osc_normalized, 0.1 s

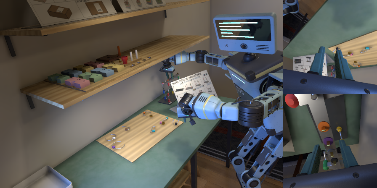R 468 -683 212, -18 -19 -97, 75 -66 -1, 38. L 504 126 228, -12 -52 -84, 98 -18 -3, 22. Base. Camera 759 1227 916, 0 -92 -40, -99 5 -12

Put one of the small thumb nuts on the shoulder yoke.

[0.031, 0.007, 0.059, 0.001, -0.020, -0.012, 0.30, 0.000, 0.000, 0.000, 0.000, 0.000, 0.000, 0.60, 0.000, 0.000, 0.000]
